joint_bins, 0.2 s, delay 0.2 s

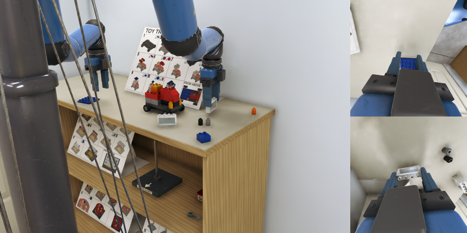R joints -21 22 65 0 -88 99, 536 -37 51, 0 0 -100, -98 -21 0, 63. L joints 30 -4 103 0 -99 -116, 365 381 71, 0 0 -100, -100 -7 0, 40. Torso joints 781. Base. Camera -445 -738 458, 69 62 -36, 66 -75 -3

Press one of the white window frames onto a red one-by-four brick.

114 133 146 127 104 96 144 128 128 127 128 128 128 109 128 128 128 128
